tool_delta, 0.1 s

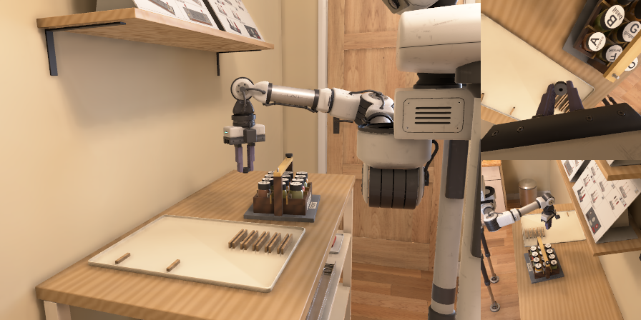R 6 244 1145, 0 100 0, 89 0 45, 23. Base. Camera 422, -1 19 98, 100 4 0

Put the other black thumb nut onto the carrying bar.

R505551487500500508477 B500500500
